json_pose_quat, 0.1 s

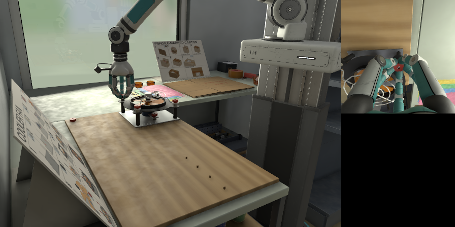R 417 -520 923, 0 1 -100, -95 -31 0, 18, tips 0 -15 146, 15 -8 146, 13 13 146, -8 16 146, -16 -3 146. Base. Camera 1072 445 1243, -66 -67 -33, -71 70 1
{"arm": {"position": [0.417, -0.520, 0.923], "rotation": [0.002, -0.809, 0.587, 0.002], "gripper": 0.018, "thumb": [0.000, -0.015, 0.146], "index": [0.015, -0.008, 0.146], "middle": [0.013, 0.013, 0.146], "ring": [-0.008, 0.016, 0.146], "little": [-0.016, -0.003, 0.146]}, "base": [0.000, 0.000, 0.000]}

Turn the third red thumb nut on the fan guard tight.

{"arm": {"position": [0.417, -0.521, 0.924], "rotation": [0.002, -0.778, 0.629, 0.002], "gripper": 0.003, "thumb": [0.000, 0.000, 0.137], "index": [-0.006, 0.005, 0.131], "middle": [-0.005, -0.003, 0.132], "ring": [0.003, -0.006, 0.131], "little": [0.007, 0.000, 0.131]}}
